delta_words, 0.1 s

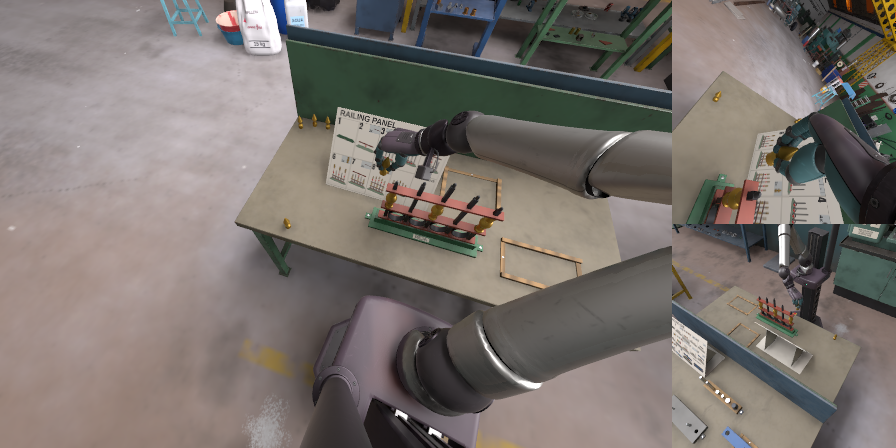R 136 520 458, -6 98 18, -84 -15 53, 3, tips 15 35 124, 24 53 125, 6 53 124, -10 43 56, -22 42 51. Base. Head 25 62. Camera 835, 0 88 47, 100 0 0

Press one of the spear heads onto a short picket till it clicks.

R right 40 down 6 near 3 tipnear 1 ccw 11 tipright 2 close 3t502514495i497492496m500495498r500500500l501500500 B500500500
